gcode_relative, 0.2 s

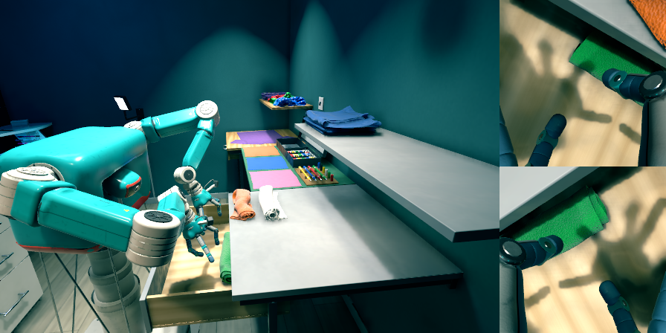R 396 -48 746, 45 5 -89, -82 -36 -44, 48, tips 0 -31 123, 96 0 109, 0 31 123, -96 0 108. L 375 168 744, 45 5 -89, 88 -18 43, 48, tips 0 31 124, 97 0 108, 0 -31 123, -96 0 109. Base. Camera 580 -790 1298, -4 94 -33, 100 3 -3

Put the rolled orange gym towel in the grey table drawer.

T1 G91 G1 X1.5 Y13.3 Z32.7 A-0.2 B2.3 C0.1 S48.3
T2 G91 G1 X1.0 Y12.7 Z32.8 A-0.5 B2.2 C0.0 S48.7
